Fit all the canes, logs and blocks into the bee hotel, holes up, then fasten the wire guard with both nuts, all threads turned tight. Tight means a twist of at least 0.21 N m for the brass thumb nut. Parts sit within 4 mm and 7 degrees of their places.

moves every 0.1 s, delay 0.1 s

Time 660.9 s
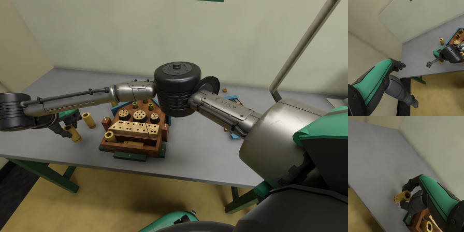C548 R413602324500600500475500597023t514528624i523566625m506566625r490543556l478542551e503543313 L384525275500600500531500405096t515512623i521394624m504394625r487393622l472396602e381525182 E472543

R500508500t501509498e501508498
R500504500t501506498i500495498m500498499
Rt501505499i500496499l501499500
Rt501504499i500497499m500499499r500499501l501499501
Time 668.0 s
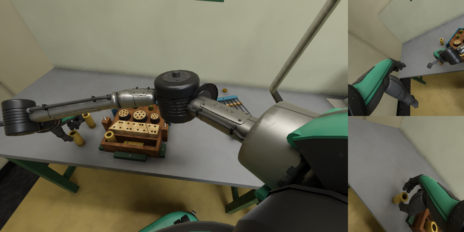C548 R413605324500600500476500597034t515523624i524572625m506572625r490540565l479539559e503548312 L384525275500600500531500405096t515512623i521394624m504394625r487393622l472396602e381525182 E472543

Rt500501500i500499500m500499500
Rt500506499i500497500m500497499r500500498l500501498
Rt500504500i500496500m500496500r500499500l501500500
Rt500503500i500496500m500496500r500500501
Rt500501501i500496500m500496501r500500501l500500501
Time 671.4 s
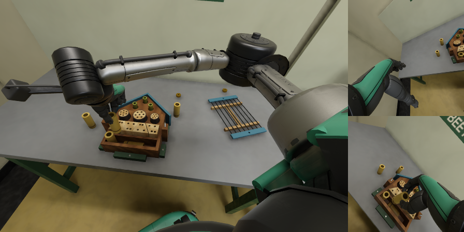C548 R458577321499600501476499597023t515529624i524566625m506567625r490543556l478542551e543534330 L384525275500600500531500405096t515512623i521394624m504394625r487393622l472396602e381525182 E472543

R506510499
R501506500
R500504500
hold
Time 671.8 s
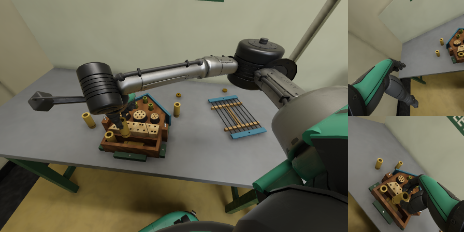C548 R462582321500600500476500597023t515529624i524566625m506567625r490543556l478542551e547536330 L384525275500600500531500405096t515512623i521394624m504394625r487393622l472396602e381525182 E472543

hold
hold
R500502499
R500505499
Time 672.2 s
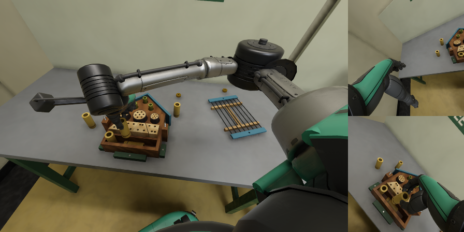C548 R462582321500600500476500597023t515529624i524566625m506567625r490543556l478542551e547537330 L384525275500600500531500405096t515512623i521394624m504394625r487393622l472396602e381525182 E472543

R501509499
R500511500
R499512500
R498511500
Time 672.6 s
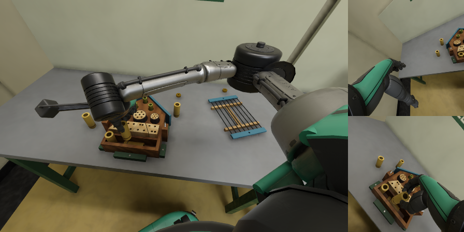C548 R462586321500600500476500597023t515529624i524566625m506567625r490543556l478542551e547538330 L384525275500600500531500405096t515512623i521394624m504394625r487393622l472396602e381525182 E472543

R498508500
R498504501
Rt502513497
R500500500
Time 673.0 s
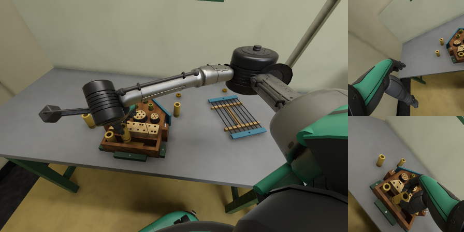C548 R461589321500600500476500597023t515529624i524566625m506567625r490543556l478542551e546540330 L384525275500600500531500405096t515512623i521394624m504394625r487393622l472396602e381525182 E472543

hold
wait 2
R500501500t501511497i499494499m500495499
R500503500500500501500
R500505500t501510497
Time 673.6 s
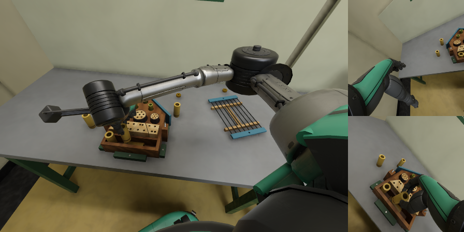C548 R461589321500600500476500597023t516529624i524567625m506567625r490543556l478542551e546540330 L384525275500600500531500405096t515512623i521394624m504394625r487393622l472396602e381525182 E472543

R500507500
R500508500t501509498i499495499m500496499
R500507500t501508498
R500504500
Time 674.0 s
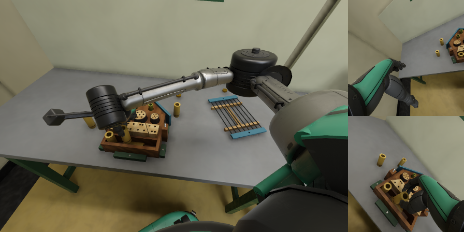C548 R461592321499600500476500597023t516529624i524567625m506567625r490543556l478542551e547541330 L384525275500600500531500405096t515512623i521394624m504394625r487393622l472396602e381525182 E472543

hold
hold
hold
R501504499t501508498i500496499
R501509499
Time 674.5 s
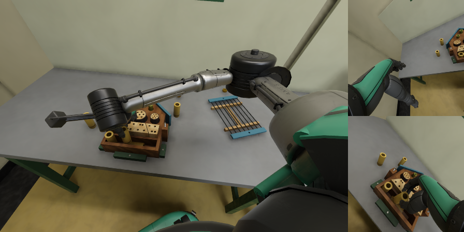C548 R461593321499600500476500597023t516529624i523567626m506567625r490543556l478542551e547542329 L384525275500600500531500405096t515512623i521394624m504394625r487393622l472396602e381525182 E472543

R501514500e500503499
R500516500
R500511500
R500506500
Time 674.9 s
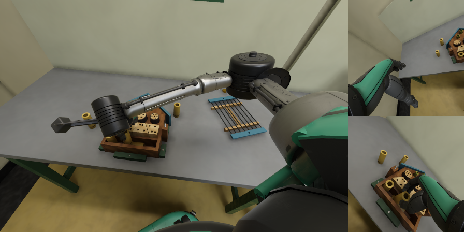C547 R461598321499600500476500597023t516529624i524566625m506567625r490543556l478542551e547543329 L384525275500600500531500405096t515512623i521394624m504394625r487393622l472396602e381525182 E472543

hold
hold
R501495500
R500489500
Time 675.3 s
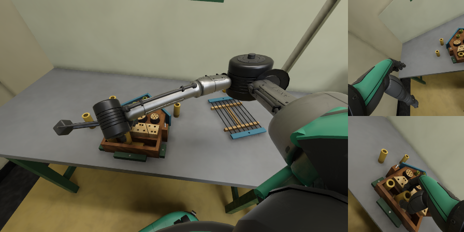C547 R461599321499600500476500597023t516529624i524566625m506567625r490543556l478542551e547544329 L384525275500600500531500405096t515512623i521394624m504394625r487393622l472396602e381525182 E472543

R500482500
R500478500t499508498i499496499
R500481500
R500488500
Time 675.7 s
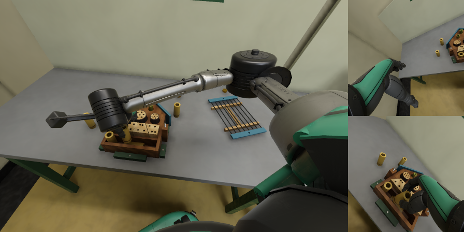C548 R461592321499600500476500597023t516529624i524566625m506568625r490543556l478542551e547542329 L384525275500600500531500405096t515512623i521394624m504394625r487393622l472396602e381525182 E472543

R500494499
hold
R500498500
hold
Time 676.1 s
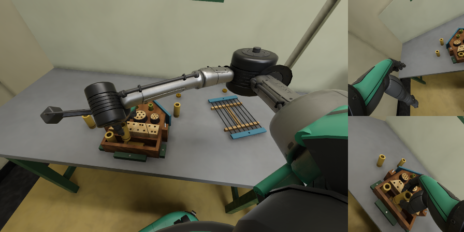C548 R461590321499600500476500597023t515529624i524566625m506568625r490543556l478542551e547541330 L384525275500600500531500405096t515512623i521394624m504394625r487393622l472396602e381525182 E472543

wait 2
R500493500
R499484501e498490501
R492472505e492484501
R482465510
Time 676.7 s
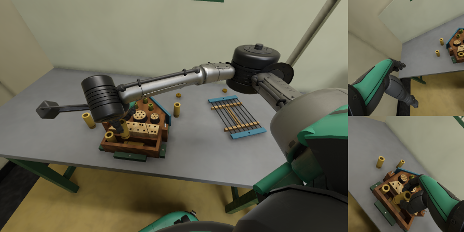C548 R461586321499600500476500597023t515529624i524566625m506568625r490543556l478542551e547539330 L384525275500600500531500405096t515512623i521394624m504394625r487393622l472396602e381525182 E472543

R466472519
R452485525500500499500
R442495522
R438499513e446495486
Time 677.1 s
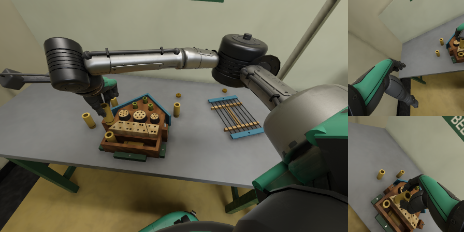C548 R446576329500600500477500597023t515529624i524566625m506568625r490543556l478542551e536534329 L384525275500600500531500405096t515512623i521394624m504394625r487393622l472396602e381525182 E472543

R438501498e445495481
R440503486502499501500e444497475
R447516480m499495498e450505473
R457530482
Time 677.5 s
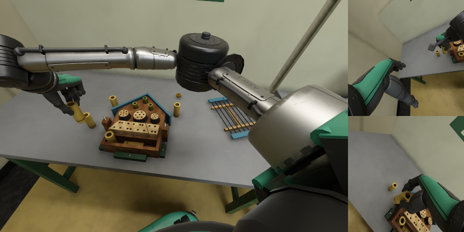C548 R421577328501600500476500597023t515529624i524566625m506568625r490543556l478542551e514532322 L384525275500600500531500405096t515512623i521394624m504394625r487393622l472396602e381525182 E472543

R475546489501500500500
R491552496
R500551500t500509498
R501541500m501495498
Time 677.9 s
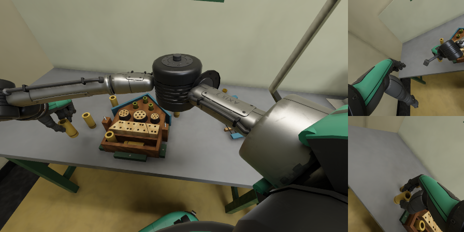C548 R412595324501600501476499597023t515529624i524566625m505567625r490543556l478542551e503539314 L384525275500600500531500405096t515512623i521394624m504394625r487393622l472396602e381525182 E472543

R500526500
R500515499e501515497
R500507500
R501503500
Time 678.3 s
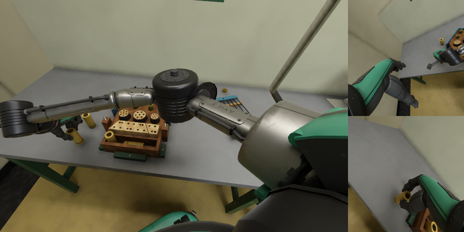C548 R412605324501600501476499597023t515529624i524566625m506568625r490543556l478542551e503547312 L384525275500600500531500405096t515512623i521394624m504394625r487393622l472396602e381525182 E472543

R501500501
R501501500
R500500500
hold
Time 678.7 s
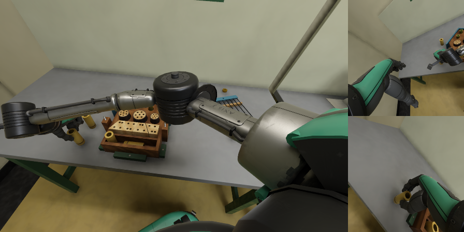C548 R412606324501600502476499597023t515529624i524566625m506568625r490543556l478542551e503548312 L384525275500600500531500405096t515512623i521394624m504394625r487393622l472396602e381525182 E472543

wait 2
R500502500499500501500
R500505500499500502500
R501506500
R501505500499500501500
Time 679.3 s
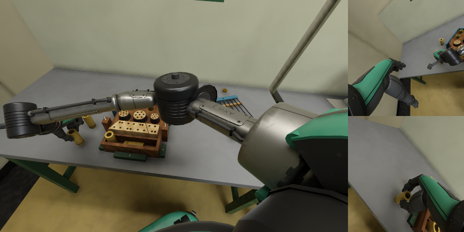C548 R412607324499600501476499597023t515529624i524566625m506568625r490543556l478542551e503549312 L384525275500600500531500405096t515512623i521394624m504394625r487393622l472396602e381525182 E472543

R500504500
hold
hold
hold
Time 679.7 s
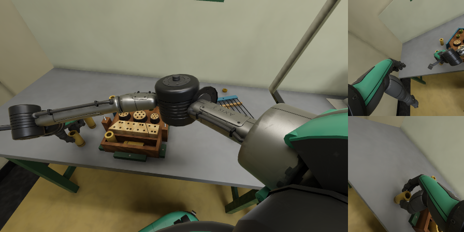C548 R412608324498600500476500597023t515529624i524566625m506568625r490543556l478542551e504550312 L384525275500600500531500405096t515512623i521394624m504394625r487393622l472396602e381525182 E472543

Rt500504499i500498499m500497499
Rt501500500i500499500m500499500
Rt500499500i500501500m500501500
Rt500499500i500502500m500502500
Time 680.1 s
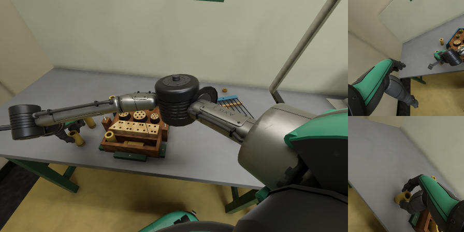C548 R412608324498600500476500597024t516527624i524566625m506568625r490543556l478542551e504550312 L384525275500600500531500405096t515512623i521394624m504394625r487393622l472396602e381525182 E472543

Rt500498500i500503500m500503500
Rt500497500i500503500m500503500
Rt500491500i500508500m500508500r500498504l501498502
Rt500488500i500511500m500510500r500499503l500499503
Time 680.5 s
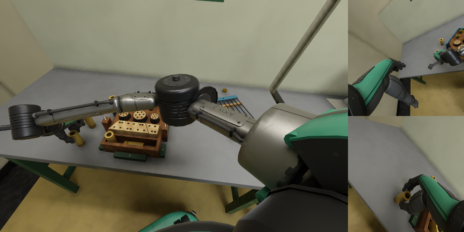C548 R412608324498600500476500597031t516525624i524570625m506571625r490543556l478542551e504550312 L384525275500600500531500405096t515512623i521394624m504394625r487393622l472396602e381525182 E472543

Rm500507500r500498507l501498505
Rr500500504l500499504
Rm500501500r500500504
Rr500500502l500500502
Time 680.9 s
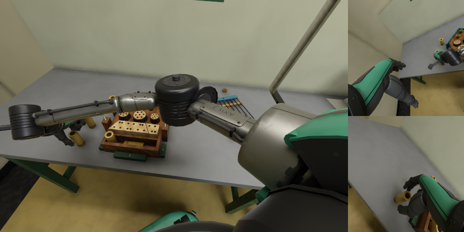C548 R412608324498600500476500597051t516514624i524580625m507580625r490541562l478540556e504550312 L384525275500600500531500405096t515512623i521394624m504394625r487393622l472396602e381525182 E472543

Rr500500502
Rt499500500r500500502l500500502
hold
Rr500499501l501500501
Rr500499501
R500496500
R500489500
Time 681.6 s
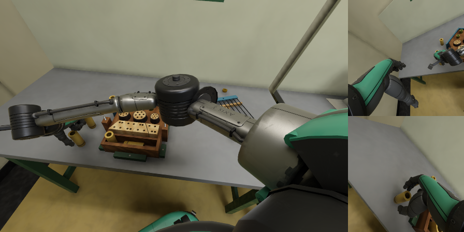C548 R412608324498600500476500597051t515514624i524580625m507580625r490540566l479540559e504550312 L384525275500600500531500405096t515512623i521394624m504394625r487393622l472396602e381525182 E472543

R501477500
R501463500
R501456500e499478505
R500458499500500499500
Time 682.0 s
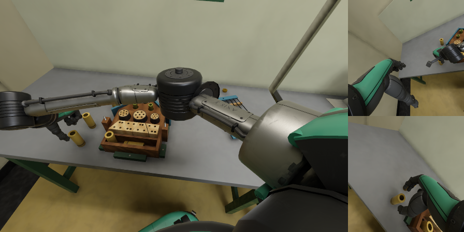C548 R412597324498600500476500597051t515514624i524580625m507580625r490540566l479540559e504546313 L384525275500600500531500405096t515512623i521394624m504394625r487393622l472396602e381525182 E472543

R500467499
R500478499500500499500
R500487500
hold
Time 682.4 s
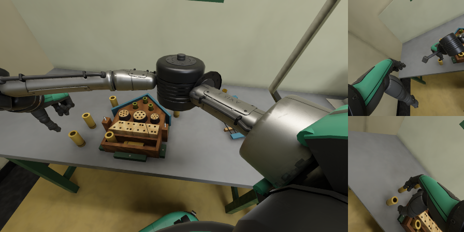C547 R412585324499600500476500597051t515514624i524580625m507580625r490540566l479540559e504540314 L384525275500600500531500405096t515512623i521394624m504394625r487393622l472396602e381525182 E472543

hold
hold
R501507501m500499500
R501515502500500499500t501505500i500498500m500498500r500500499
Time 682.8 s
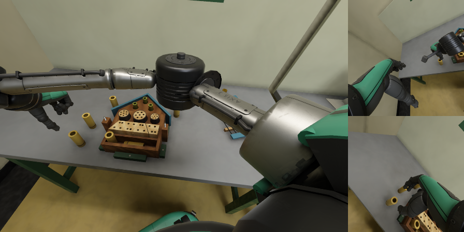C547 R412585324500600500476500597051t515514624i524580625m507580625r490540566l479540559e503539314 L384525275500600500531500405096t515512623i521394624m504394625r487393622l472396602e381525182 E472543

R501524502t500502500r499500500
R500527501t500502500i500499500r499500500
R500523500t500506500i500497500m500497500r500500499l500500499
R500514500t500501500i500499500m500499500r501500500l500499500
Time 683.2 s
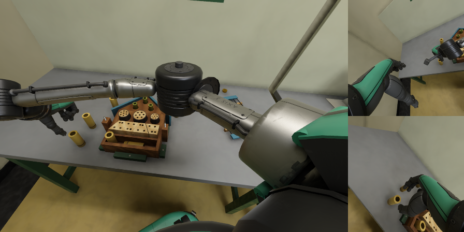C548 R413595325501600500476500597047t515516624i524578625m507578625r489540566l479540559e503543314 L384525275500600500531500405096t515512623i521394624m504394625r487393622l472396602e381525182 E472543

R500506500t500505500i500497500m500497500
R501503500t500498500i500499500m500499500r500500501
hold
hold
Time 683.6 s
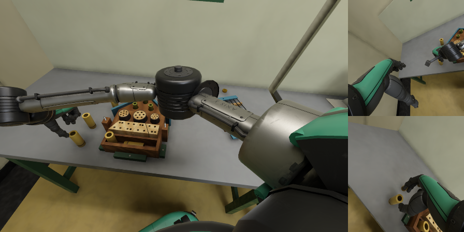C547 R413597325500600500476500597041t515519624i524576625m506576625r490540566l479539559e503545313 L384525275500600500531500405096t515512623i521394624m504394625r487393622l472396602e381525182 E472543

R500500500
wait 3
R500505499t500503500i500499500m500499500e499499500
R500511499t500507499i500497499m500497499r500500498l500501499
R500515499t500504500i500496500m500497500r499500500l500500501
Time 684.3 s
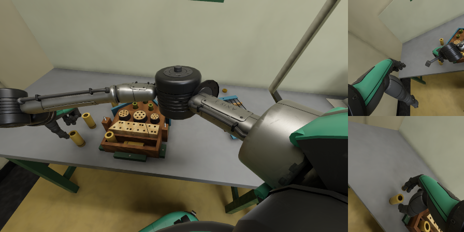C548 R413599324501600500476500597041t515519624i524575625m506575625r490540566l479539559e503545313 L384525275500600500531500405096t515512623i521394624m504394625r487393622l472396602e381525182 E472543

R499516500t500503500i500498500r500500499l501500500
R500513500t500500501r500500501l500500501
R500509500
R500504500t500506499i499497500m500497499r500500499l500500499
